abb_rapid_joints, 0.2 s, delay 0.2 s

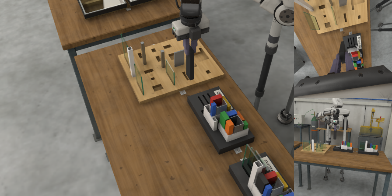R joints 52 115 -73 98 117 -102 -30, 701 25 274, 0 -1 -100, -99 12 0, 14. Torso joints 628. Base. Camera 1192 811 1071, -25 -62 -74, -89 45 -8
MoveAbsJ [51.9,114.5,-73.0,98.4,116.9,-102.0,-29.8], vmax, fine, tool0;
g_MoveTo 13.9;
Set_torso [627.9];
Set_base [0.0,0.0,0.0];

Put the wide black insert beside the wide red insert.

MoveAbsJ [40.4,114.8,-75.9,99.4,116.9,-98.9,-18.7], vmax, fine, tool0;
g_MoveTo 0.0;
